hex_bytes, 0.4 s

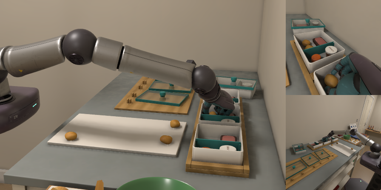R 233 439 1207, -15 86 48, 90 -9 43, 18, tips 16 24 124, 15 70 126, 7 44 67, -10 42 60, -21 40 55. Base. Camera 1322, 0 30 96, 100 0 0

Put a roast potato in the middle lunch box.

8A0840682800800800CB57F67EC7FE8008008008007F38348017F18297FC80081A800800800
